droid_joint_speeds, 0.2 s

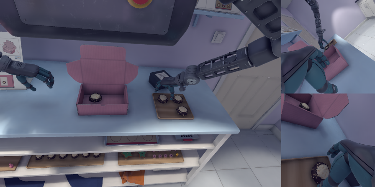R joints -28 68 -33 107 3 -7 29, 269 -333 61, 10 -6 -99, 72 69 3, 86, tips 15 -3 124, 24 98 125, 6 98 125, -10 41 66. L joints -42 35 11 112 -86 73 69, 218 274 153, 13 -32 -94, 6 95 -31, 62, tips 15 -8 125, 21 -86 126, 4 -86 125, -13 -86 122. Torso joints 720. Base. Camera -376 -10 624, 74 -21 -64, -16 -98 13

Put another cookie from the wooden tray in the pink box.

[0.36, -0.23, -0.35, -0.41, 0.02, 0.15, -0.12, 0.17, 0.000, 0.000, 0.000, -0.005, -0.012, 0.000, 0.000, -0.008, 0.000, 0.000, 0.000, 0.000, 0.00, 0.00, 0.00, 0.00, 0.00, 0.00, 0.00, 0.35, 0.000, 0.000, 0.000, 0.000, 0.000, 0.000, 0.000, 0.000, 0.000, 0.000, 0.000, 0.000, 0.000, 0.000, 0.000, 0.00]
